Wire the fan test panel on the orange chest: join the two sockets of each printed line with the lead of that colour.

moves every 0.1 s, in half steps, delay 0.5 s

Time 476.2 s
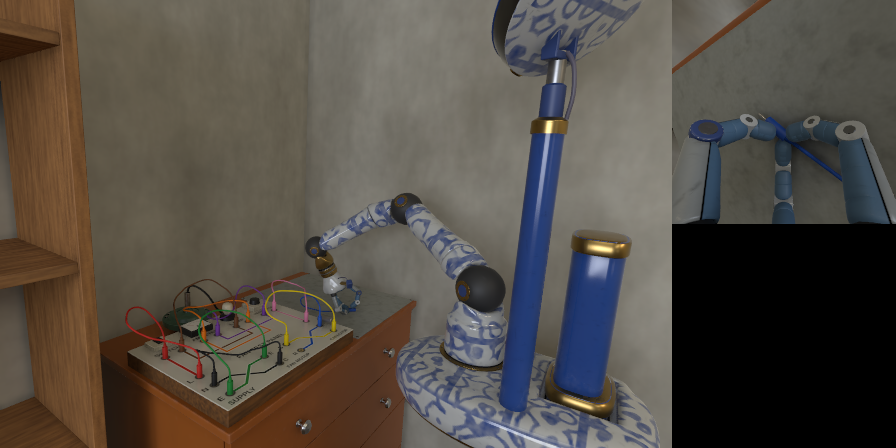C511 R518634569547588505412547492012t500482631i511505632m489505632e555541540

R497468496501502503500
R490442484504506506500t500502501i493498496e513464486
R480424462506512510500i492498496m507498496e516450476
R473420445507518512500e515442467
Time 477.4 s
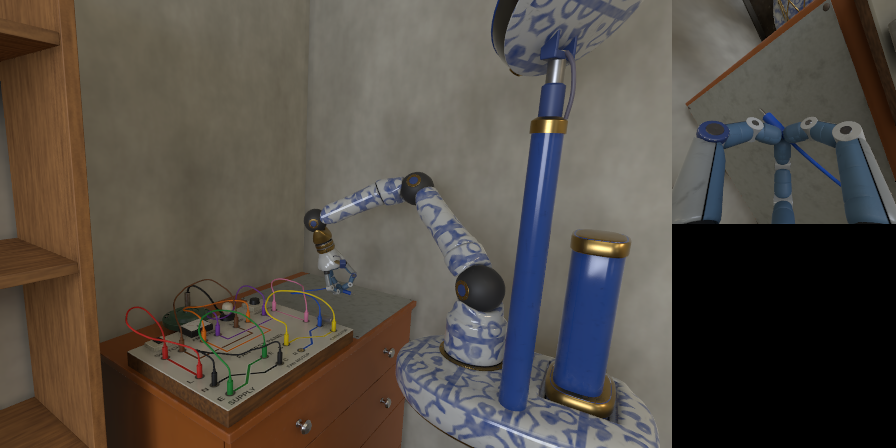C511 R510610554536593506407535510004t500488629i509503632m491503632e560524530

R445488407504528520500e490484466
R446492408503528521500e489486464
R446494408503528521500t500502500i490497494e487486463
R446494408503528521500e484488464
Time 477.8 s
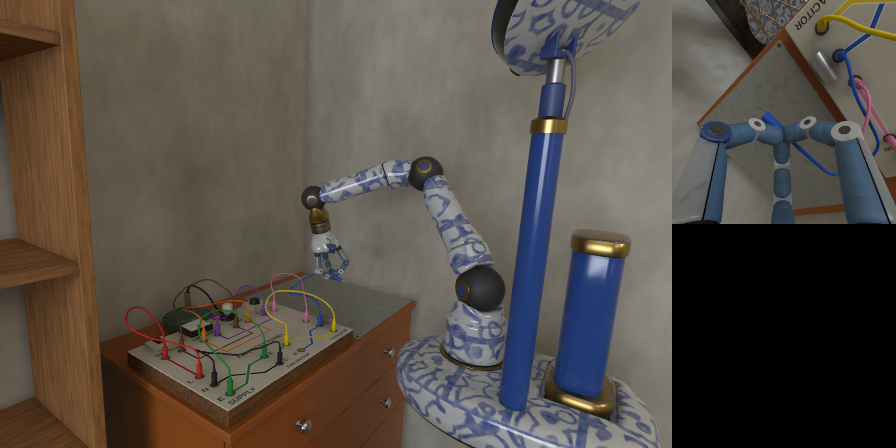C511 R501594539525597507407522529002t500490629i508502633m491502633e562513519

R447498406502528523500
R456502415505524527500
R473510427510520529500
R489518444515512529500
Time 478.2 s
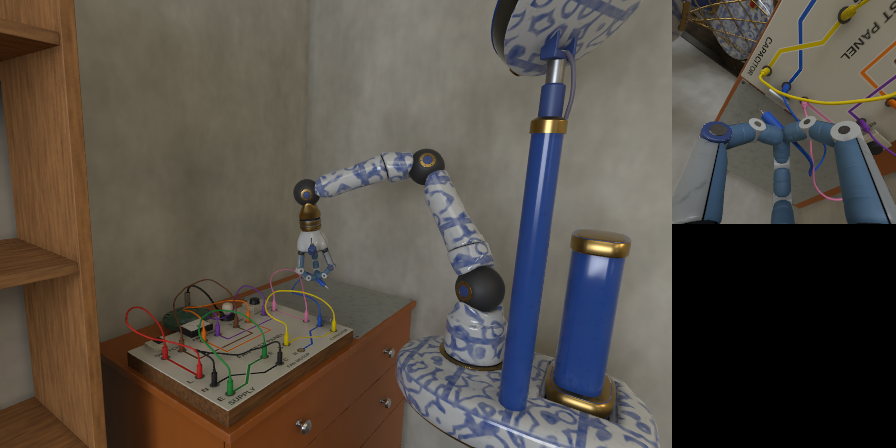C511 R489591518511599507413506549002t500490630i509502633m492502633e560509510

R504524460519506529500
R514528471525504527500
R519532478527502526500
R520532481526500525500
